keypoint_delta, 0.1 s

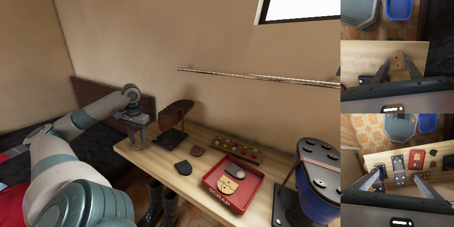R 361 40 209, 0 100 0, -59 0 81, 128. L -157 435 542, 0 100 0, -89 0 45, 57. Base. Head 54 26. Camera 1210, 0 44 90, 100 0 0

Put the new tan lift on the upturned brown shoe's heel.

R500500500 L501498499509501496492501505 B500500500
